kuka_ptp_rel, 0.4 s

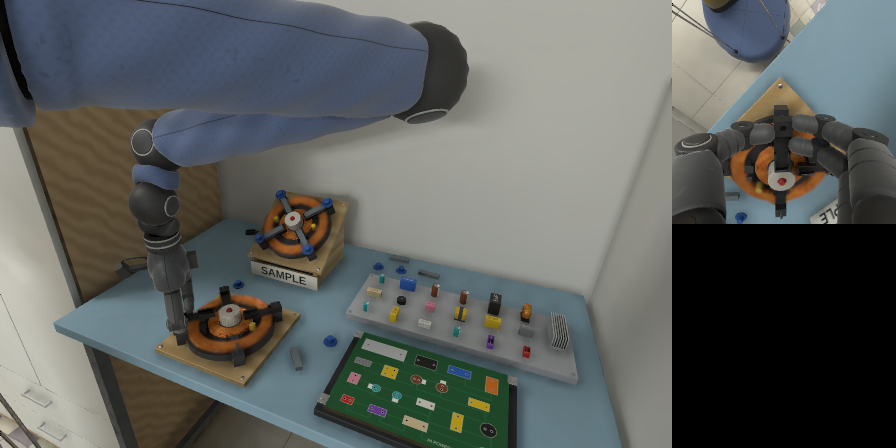R joints 87 27 -117 137 -71 -27 145, 439 -108 70, 6 6 -100, 62 78 9, 16, tips 0 -22 158, 15 18 161, -15 17 160. Torso joints 849. Base. Camera 87 -697 583, 76 48 -44, 54 -84 1

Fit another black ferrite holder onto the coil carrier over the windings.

PTP_REL {A1 -0.16, A2 -0.43, A3 -0.20, A4 -0.18, A5 -0.37, A6 -0.37, A7 0.43}
GRIP(1.9)
